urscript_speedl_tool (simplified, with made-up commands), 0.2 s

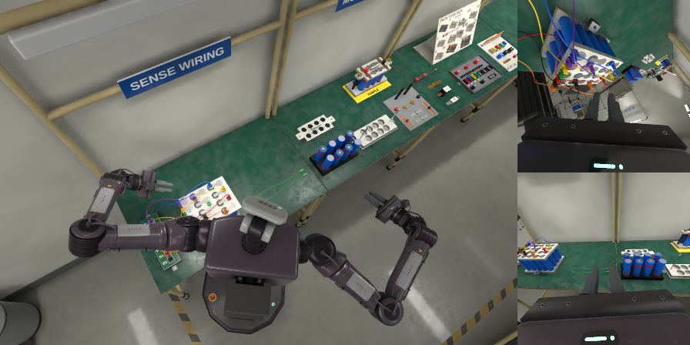R 545 1184 459, -59 34 73, 77 -1 63, 18. L -306 1269 508, 82 56 10, 22 -48 85, 14. Base. Camera 1560, 6 91 42, 100 -7 0

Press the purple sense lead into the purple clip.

right: speedl(in_tool([0.002, -0.003, 0.001, 0.00, -0.01, -0.01]), a=5)
right: rq_move(213)
left: speedl(in_tool([0.001, -0.002, -0.002, 0.00, 0.00, 0.00]), a=5)
left: rq_move(222)
set_base([-0.088, 0.160, -0.18])
